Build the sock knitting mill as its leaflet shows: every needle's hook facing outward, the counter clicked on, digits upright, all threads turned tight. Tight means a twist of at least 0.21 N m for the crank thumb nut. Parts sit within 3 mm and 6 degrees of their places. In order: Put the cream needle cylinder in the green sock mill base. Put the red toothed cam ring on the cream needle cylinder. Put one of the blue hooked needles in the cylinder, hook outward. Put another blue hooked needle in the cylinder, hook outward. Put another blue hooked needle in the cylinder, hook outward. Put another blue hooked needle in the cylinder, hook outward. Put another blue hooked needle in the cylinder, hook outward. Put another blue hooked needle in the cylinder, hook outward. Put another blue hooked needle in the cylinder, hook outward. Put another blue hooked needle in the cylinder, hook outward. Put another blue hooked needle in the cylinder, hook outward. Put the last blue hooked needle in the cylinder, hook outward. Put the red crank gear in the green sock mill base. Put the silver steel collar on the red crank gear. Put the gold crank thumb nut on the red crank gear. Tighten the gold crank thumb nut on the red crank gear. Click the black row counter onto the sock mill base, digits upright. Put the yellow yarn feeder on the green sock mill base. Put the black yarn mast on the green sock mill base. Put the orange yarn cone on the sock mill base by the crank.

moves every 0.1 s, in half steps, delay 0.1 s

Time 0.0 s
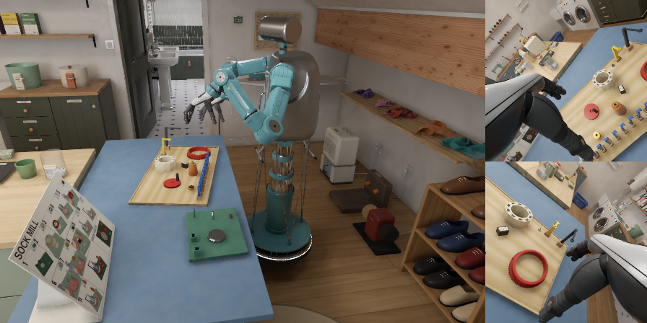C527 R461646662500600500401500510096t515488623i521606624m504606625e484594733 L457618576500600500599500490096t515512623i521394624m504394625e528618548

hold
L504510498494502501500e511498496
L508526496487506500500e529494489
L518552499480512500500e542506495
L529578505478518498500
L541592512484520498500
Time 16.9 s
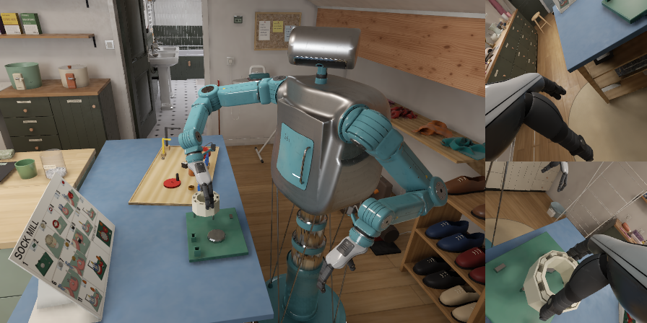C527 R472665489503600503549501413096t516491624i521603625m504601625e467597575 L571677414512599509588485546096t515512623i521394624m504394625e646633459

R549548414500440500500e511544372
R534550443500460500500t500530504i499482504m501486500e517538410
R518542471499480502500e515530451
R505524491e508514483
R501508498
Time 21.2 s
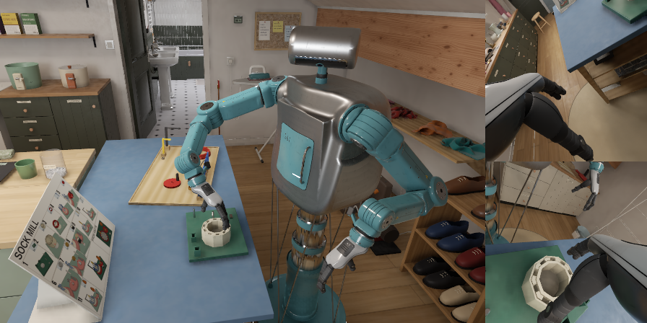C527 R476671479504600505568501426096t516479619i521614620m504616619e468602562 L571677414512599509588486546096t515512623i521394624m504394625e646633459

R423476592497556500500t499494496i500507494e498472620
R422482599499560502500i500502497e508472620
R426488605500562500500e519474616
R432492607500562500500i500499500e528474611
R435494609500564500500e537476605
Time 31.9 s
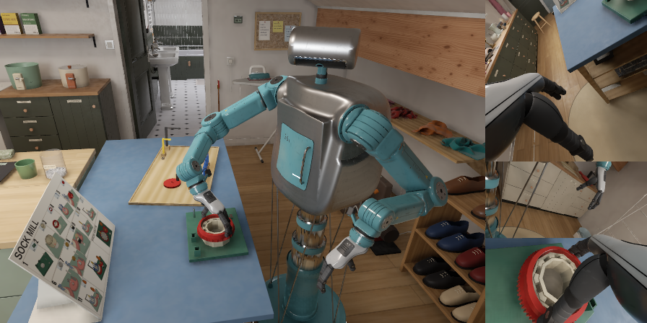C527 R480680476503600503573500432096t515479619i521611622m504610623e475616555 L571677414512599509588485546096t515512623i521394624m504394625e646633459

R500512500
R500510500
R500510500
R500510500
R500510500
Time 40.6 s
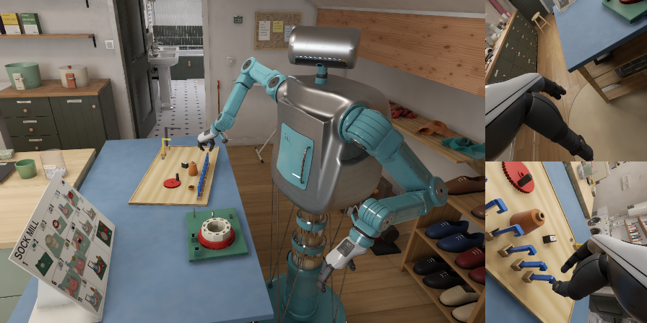C527 R457675622501591541400500501009t515529624i515564625m506544574e514576638 L571677414512599509588485546096t515512623i521394624m504394625e646633459

R501526498500498500500
R500516500t500504500i501495500
Rt500504500i501495500
Rt500504500i501495500
R500498500t499500500i500497500
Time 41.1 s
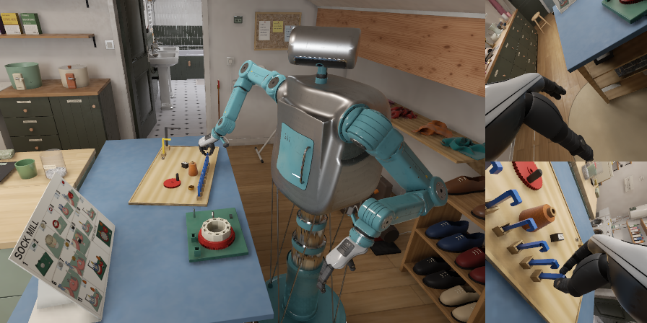C527 R457679622501591542400501500001t515535624i516558626m506543574e512578637 L571677414512599509588485546096t515512623i521394624m504394625e646633459

R500484500t500504498i500495498m500500499
R498470499t501510497i501490496m500500497
R500462500t501514495i502488495
R500464500m500500497
R500480500i502488496m500500497
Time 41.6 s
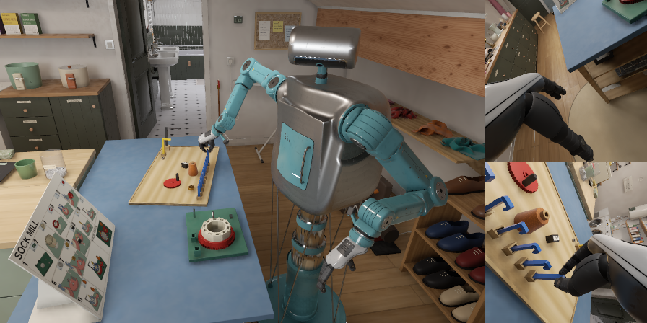C527 R457673622500591542400500500000t515536624i516555625m506544571e515574638 L571677414512599509588485546096t515512623i521394624m504394625e646633459

R500494500m500500497
Rt502512496m500500497
hold
R500496500i502487495m500500497
R498478499
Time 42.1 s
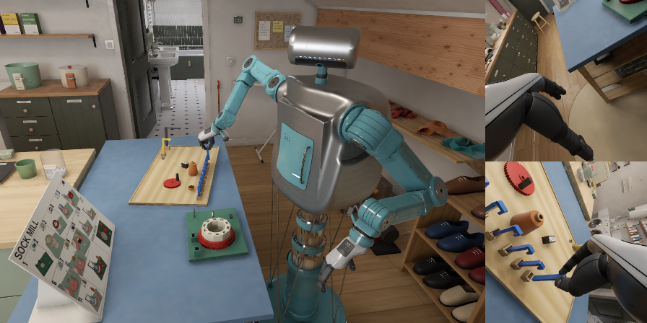C527 R457671622501591541400500500000t515536624i516556626m506544567e516573638 L571677414512599509588485546096t515512623i521394624m504394625e646633459

R497452498500498500500
R493424489500494500500m500500497
R489402479500488500500
R483392464500480500500
R475394450500472500500
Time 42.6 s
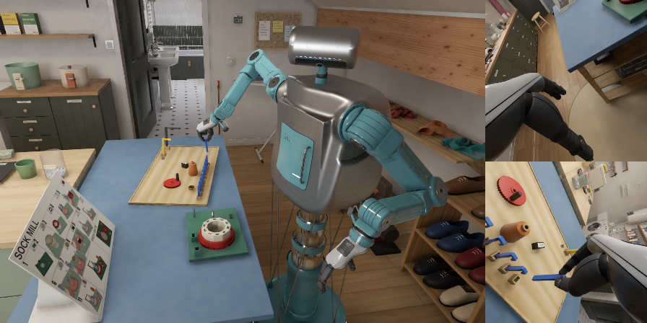C527 R455653618498591541400500494000t515536624i516556626m506544563e525562639 L571677414512599509588485546096t515512623i521394624m504394625e646633459

R470404431500464500500e518474496
R467416419500456500500e505486497
R469430407499448502500
R470442398499440502500
R474456391499436502500
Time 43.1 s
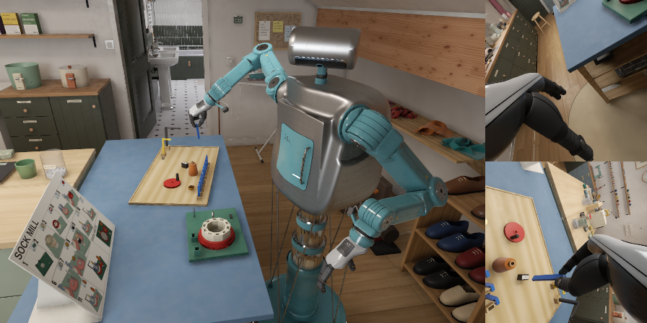C527 R447630597481591537410500455000t515536624i516556626m507544563e525558637 L571677414512599509588485546096t515512623i521394624m504394625e646633459

R476468388499432502500
R481480384498430503500
R487488383498430503500
R494498384498430503500
R497504386499428502500
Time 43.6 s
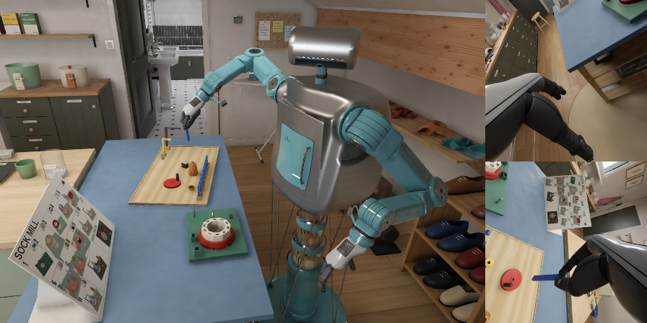C527 R441623566462591518454498411000t515536624i516556626m507544563e510569635 L571677414512599509588485546096t515512623i521394624m504394625e646633459

R503510388497428500500
R509514388496428502500e424618451
R515520387496428502500e425608434
R520524386498428503500
R526528388499430502500
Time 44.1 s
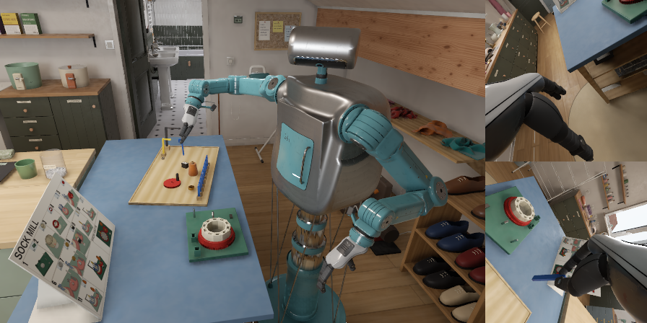C527 R443627534459590488519495402000t515536624i516556626m507544563e490598621 L571677414512599509588485546096t515512623i521394624m504394625e646633459

R529532391497430500500
R535536393497430500500
R541538392497430500500
R544540395497432500500
R549544399497434500500
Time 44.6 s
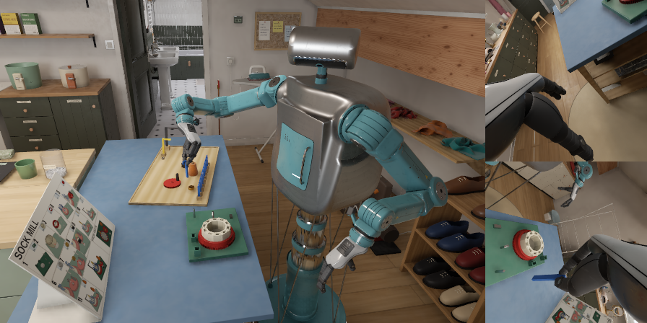C527 R453636504476590463574493434000t515536624i516556626m507544563e476614591 L571677414512599509588485546096t515512623i521394624m504394625e646633459

R554548402498436499500
R557550405498438499500
R561552408497440500500
R565554414499442502500
R564558421500448500500
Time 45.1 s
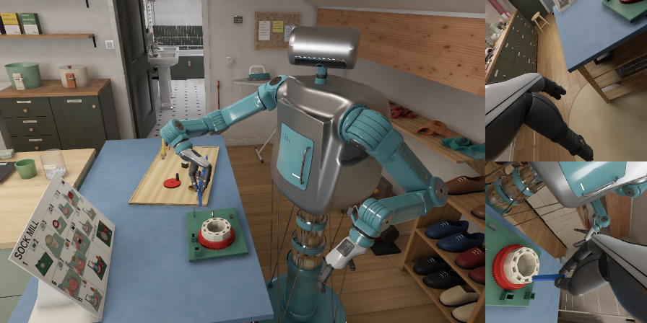C527 R469649478501589454599491486000t515536624i516556626m507544563e475618558 L571677414512599509588485546096t515512623i521394624m504394625e646633459

R560558433500456500500
R543552455500470500500
R524542476500482500500
R510524490
hold
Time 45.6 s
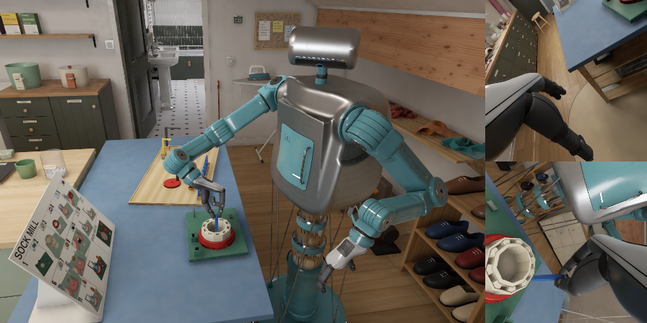C527 R482662465516589457598490517000t515536624i516556626m507544563e480619541 L571677414512599509588485546096t515512623i521394624m504394625e646633459

hold
hold
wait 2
R500500503499496502500
R501500506498492503500
R501504506
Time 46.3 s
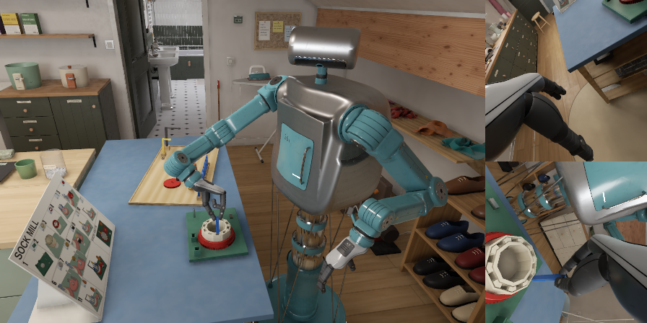C527 R482663466516589457598492519000t515536624i516556626m507544563e480619541 L571677414512599509588485546096t515512623i521394624m504394625e646633459

R500510503
R500512500
R500512500
R500512500
R500512500
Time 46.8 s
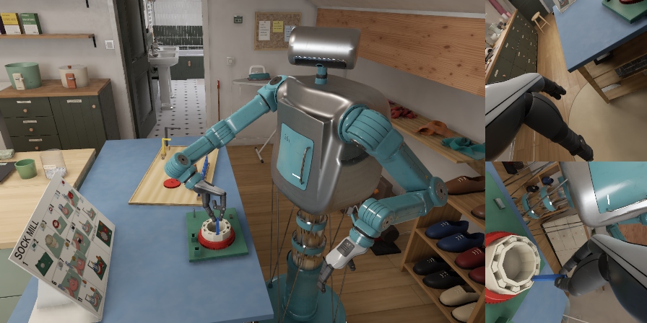C527 R482666466516589457598492520000t515536624i516556626m507544563e481620541 L571677414512599509588485546096t515512623i521394624m504394625e646633459

R500510500
R500510500
R500512500
R500512500
R500512500
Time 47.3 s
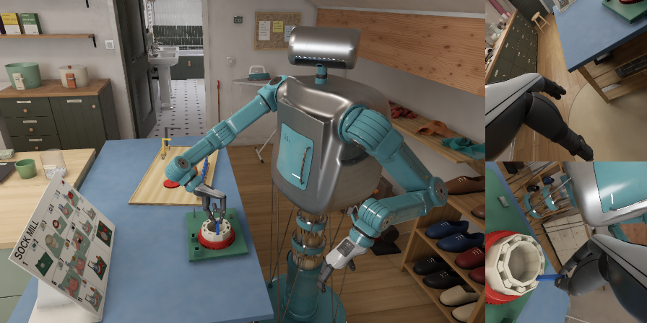C527 R482669466516589457598492520000t515536624i516556626m507544563e481620540 L571677414512599509588485546096t515512623i521394624m504394625e646633459

R500512500
R500512500
R500512500
R500512500
R500510500e500496497
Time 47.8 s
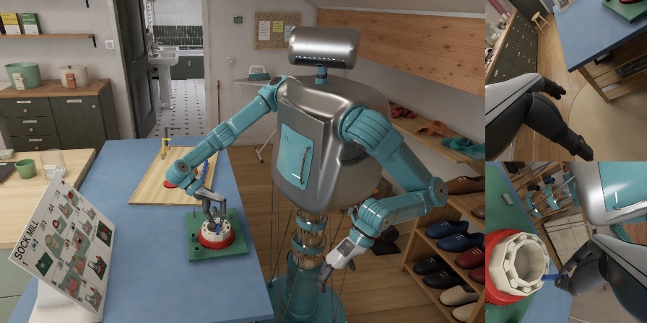C527 R482672466516589456598492520000t515536624i516556626m507544563e482621540 L571677414512599509588485546096t515512623i521394624m504394625e646633459

R500506500e497496498
R500504500t503511497m500501499
R500504500
R500500500
hold
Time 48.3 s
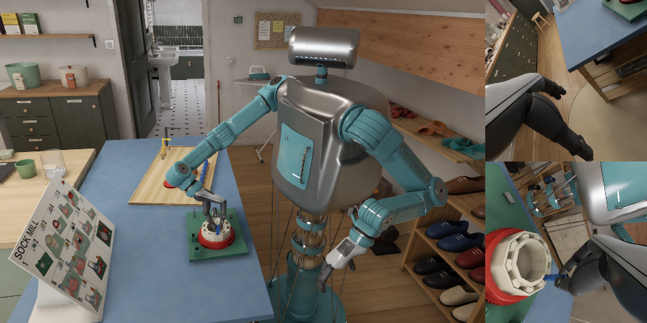C527 R482672466516589456598492520000t515536624i516555625m507545562e482621540 L571677414512599509588485546096t515512623i521394624m504394625e646633459

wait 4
R500500500t501507498i501492497
Rt500501500i500499500
Rt500499500i500501500
Rt500499500i500501500
Rt501498500i500502500
R500496500t501498500i500502500
R500478500t500497500i499503500
R499460502t500498500m500500502
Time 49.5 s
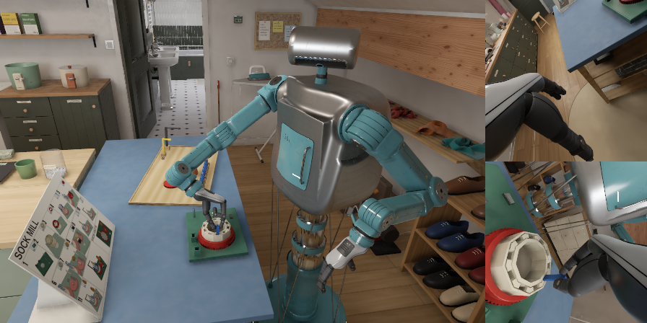C527 R482672466516589457598492520004t516532624i516558626m507545562e482620540 L571677414512599509588485546096t515512623i521394624m504394625e646633459

R499450512500508500500t499496500i499506500m500497504
R496450528503518500500t500498500m500500506
R490456558507538501500m500498506
R488466587510558500500m500500507
R486474606511568499500
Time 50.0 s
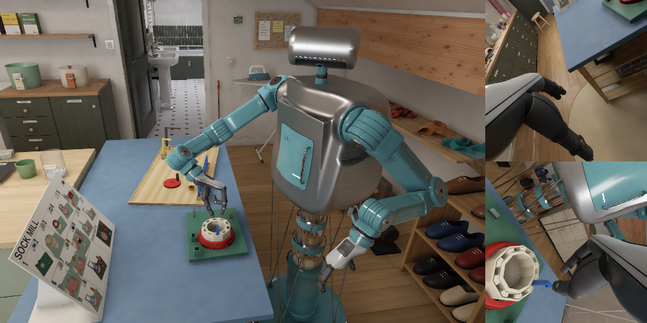C527 R480659475506590458600493499010t515529624i515565626m507543569e477623561 L571677414512599509588485546096t515512623i521394624m504394625e646633459

R487482611510572497500e514502661
R485488610511572496500m499501502
R486492609511572493500
R486494609511572493500
R483496609509572492500
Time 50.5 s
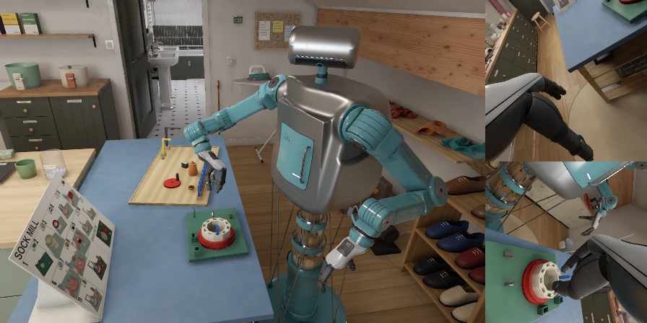C527 R475656505483594471577494436010t515529624i515565626m506544574e485619602 L571677414512599509588485546096t515512623i521394624m504394625e646633459

R483498609507572491500
R482502608507572491500
R481502609507574488500
R481504609504574488500
R481506609504572488500
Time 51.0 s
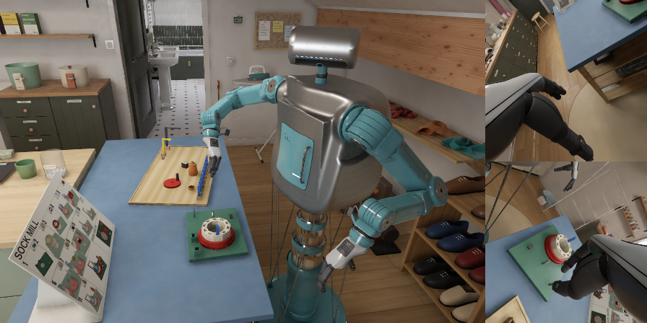C527 R470656538479598493512496401010t515529624i515565626m506544574e500595629 L571677414512599509588486546096t515512623i521394624m504394625e646633459

R478506610501572488500
R478508610500572487500e535378514
R479508611499572489500
R479508611496574489500
R479512611496576489500
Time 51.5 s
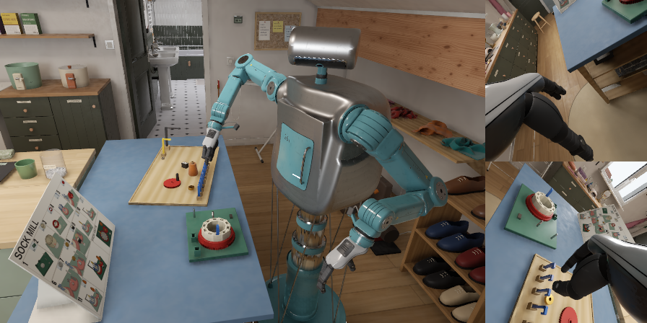C527 R465658565488599503454497411010t515529624i515565626m506544574e511566635 L571677414512599509588486546096t515512623i521394624m504394625e646633459

R478516612495574491500
R477520614493574489500
R480522614492574491500
R481526612492574494500
R482534608491570495500
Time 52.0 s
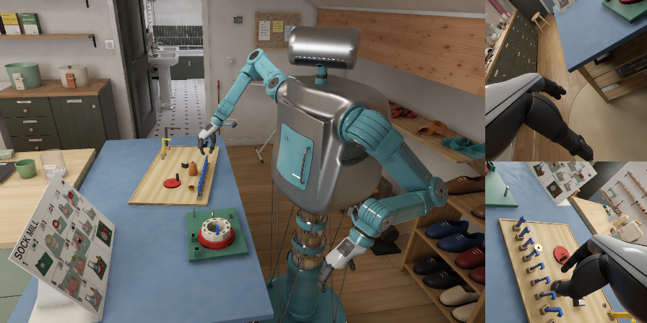C527 R460663595499600500408499461010t515529624i515565626m506544574e525567640 L571677414512599509588485546096t515512623i521394624m504394625e646633459

R483540596491562495500
R488540567494544498500
R494534536498524499500
R498520516500510500500
hold
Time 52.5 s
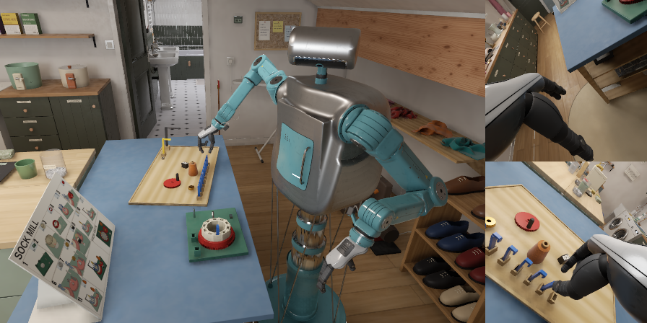C527 R457672613501600494400501501010t515529624i515565626m506544574e526574641 L571677414512599509588485546096t515512623i521394624m504394625e646633459

hold
hold
R501514498502500501500
R501528498503500502500t500503500i501496500
R500532500t500505500i501494500
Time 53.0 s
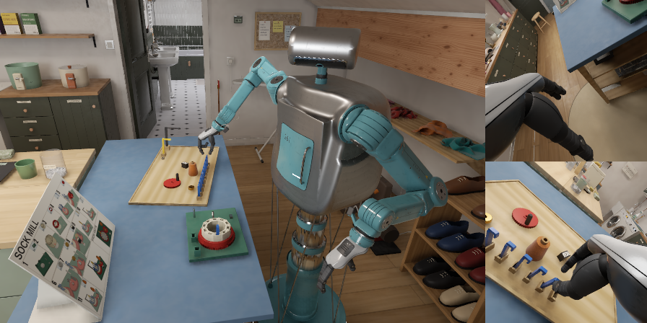C527 R457676613499600496400499501008t516530624i516563626m506544574e526576641 L571677414512599509588485546096t515512623i521394624m504394625e646633459

R500528500502500501500i501494500
R500516500t499505500i500494500
Rt499504500i500494500
Rt500505500i501494500
R500498500t501503499i501496498
